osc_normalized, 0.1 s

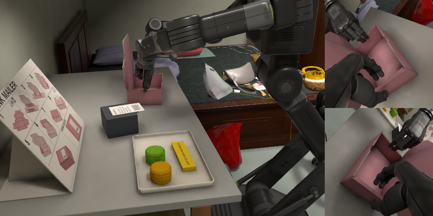R 487 -271 881, 20 0 -98, -1 100 0, 29, tips 15 25 124, 24 68 125, 7 68 125, -10 41 64, -21 39 59. L 486 -57 880, 20 0 -98, -1 100 0, 29, tips 15 -25 125, 24 -69 125, 6 -68 125, -10 -42 64, -22 -40 58. Base. Camera 354 1215 1333, 5 -92 -40, -100 -4 -3

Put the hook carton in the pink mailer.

[-0.003, -0.007, 0.036, -0.003, 0.047, 0.002, 0.41, 0.000, 0.000, 0.000, 0.000, 0.000, 0.000, 0.000, 0.000, 0.000, 0.000, 0.000, 0.000, 0.000, 0.000, 0.000, -0.007, -0.004, 0.035, -0.007, 0.039, 0.001, 0.40, 0.000, 0.000, 0.000, 0.000, 0.000, 0.000, 0.000, 0.000, 0.000, 0.000, 0.000, 0.000, 0.000, 0.000, 0.000, 0.000, 0.000, 0.000]
